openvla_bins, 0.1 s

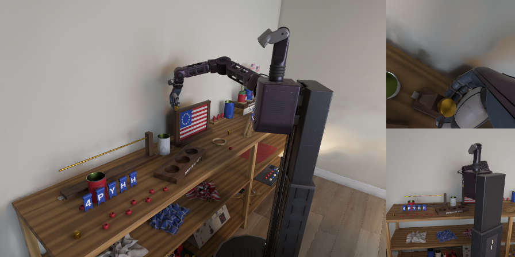R -105 -139 1517, 23 97 3, -58 12 81, 32, tips 12 17 104, 18 61 105, 3 62 106, -11 62 102, -23 63 92. Base. Camera 701, 3 -93 -37

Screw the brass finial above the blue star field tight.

128 128 127 129 89 112 101 128 128 128 127 129 128 128 128 128 128 128 128 128 128 128 128 128 128
